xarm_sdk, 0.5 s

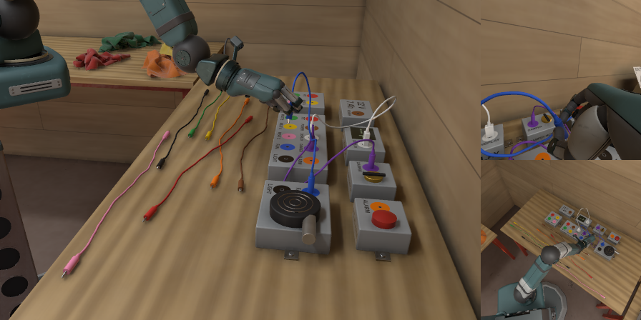R 447 -538 153, 66 -23 -72, -6 -97 25, 0, tips 18 37 106, 19 58 108, 6 45 63. Base. Camera -131 -1153 481, 52 72 -46, 81 -59 0
arm.set_servo_cartesian([447.0, -538.5, 153.0, 160.5, -40.2, 9.6])
arm.set_gripper_position(1)
arm.move_thumb(18.1, 36.5, 106.0)
arm.move_index(19.4, 58.3, 107.7)
arm.move_middle(6.4, 44.8, 62.7)
base.move(0.0, 0.0, 0.0)

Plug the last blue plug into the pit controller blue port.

arm.set_servo_cartesian([486.7, -519.5, 117.1, 177.3, -59.6, -9.7])
arm.set_gripper_position(0)
arm.move_thumb(18.6, 38.9, 105.0)
arm.move_index(19.0, 53.8, 104.7)
arm.move_middle(6.4, 44.7, 63.1)
